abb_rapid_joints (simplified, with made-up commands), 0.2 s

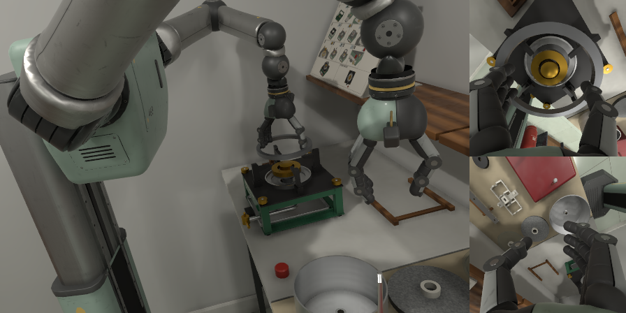R joints 129 35 -129 106 -67 26 -8, 524 -220 1143, -1 0 -100, -96 27 1, 51, tips 0 -35 145, 23 33 146, 0 34 147, -23 33 147. L joints 113 64 -122 128 -77 1 -63, 398 327 1025, -2 3 -100, 83 -55 -4, 111, tips 0 65 146, 23 -59 147, 0 -64 148, -23 -59 147. Torso joints 841. Base. Camera 340 -740 1448, -8 92 -38, 99 2 -17
T_ROB_R: MoveAbsJ [129.4,34.6,-129.0,106.4,-67.2,26.5,-8.5], v10, fine, tool0;
T_ROB_R: g_MoveTo 51.0;
T_ROB_R: Set_thumb [0.0,-34.8,145.0];
T_ROB_R: Set_index [23.0,33.1,146.4];
T_ROB_R: Set_middle [0.0,33.9,146.6];
T_ROB_R: Set_ring [-23.0,33.5,146.8];
T_ROB_L: MoveAbsJ [113.0,64.2,-122.3,127.6,-77.1,1.1,-63.1], v10, fine, tool0;
T_ROB_L: g_MoveTo 111.3;
T_ROB_L: Set_thumb [0.0,65.0,146.3];
T_ROB_L: Set_index [23.0,-59.0,147.3];
T_ROB_L: Set_middle [0.0,-64.1,148.2];
T_ROB_L: Set_ring [-23.0,-59.1,147.1];
Set_torso [840.7];
Set_base [0.0,0.0,0.0];

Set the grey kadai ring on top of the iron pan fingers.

T_ROB_R: MoveAbsJ [129.5,34.7,-129.0,106.6,-67.2,26.4,-8.4], v10, fine, tool0;
T_ROB_R: g_MoveTo 51.6;
T_ROB_R: Set_thumb [0.0,-35.1,145.1];
T_ROB_R: Set_index [23.0,33.0,147.1];
T_ROB_R: Set_middle [0.0,33.6,146.5];
T_ROB_R: Set_ring [-23.0,33.6,146.1];
T_ROB_L: MoveAbsJ [111.7,64.0,-122.5,127.4,-76.0,0.1,-63.0], v50, fine, tool0;
T_ROB_L: g_MoveTo 126.1;
T_ROB_L: Set_thumb [0.0,88.7,136.3];
T_ROB_L: Set_index [23.0,-72.3,143.7];
T_ROB_L: Set_middle [0.0,-77.3,143.5];
T_ROB_L: Set_ring [-23.0,-72.8,143.5];
Set_base [0.0,-0.1,0.0];
